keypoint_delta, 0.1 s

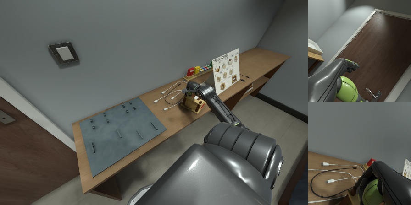R 229 505 598, -10 92 37, 1 -37 93, 0, tips 21 44 81, 17 48 124, 6 43 74, -10 40 67, -22 38 60. L -487 244 -181, -24 0 97, 92 33 22, 96, tips 15 12 123, 21 -106 124, 4 -106 125, -13 -107 122, -28 -104 102. Base. Head -40 45. Camera 633, 0 71 70, 100 0 0

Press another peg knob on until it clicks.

R500502498500500498500500498t500500500i500498499m500500500r500499501l500500500 L500500497500500501500500500 B500500500 E500500
